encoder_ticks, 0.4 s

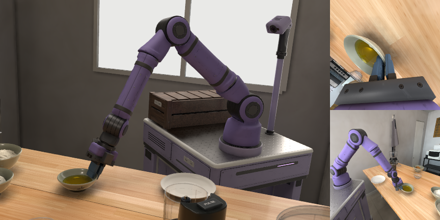R joints 100 45 14 106 -53 4 -52, 254 -752 949, 9 -45 -89, -18 87 -46, 7. Camera 1406 -1115 1513, -85 47 -25, 47 88 6
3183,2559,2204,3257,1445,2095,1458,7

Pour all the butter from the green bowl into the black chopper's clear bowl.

3194,2549,2219,3260,1446,2104,1454,0
